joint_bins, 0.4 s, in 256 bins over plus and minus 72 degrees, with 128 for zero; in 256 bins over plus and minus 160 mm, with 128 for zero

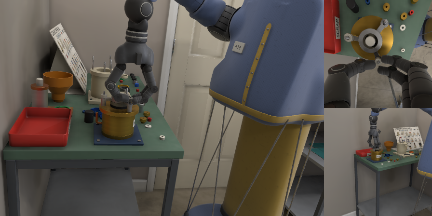R joints 119 16 -112 112 -67 20 17, 657 40 133, -1 0 -100, -98 21 1, 7, tips 0 -17 158, 15 16 160, -15 9 159. Torso joints 625. Camera 1015 742 400, -53 -78 -33, -85 52 13

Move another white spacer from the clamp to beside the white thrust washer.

131 129 130 129 126 132 122 6 128 128 128 128 128 128 128 128 128 128
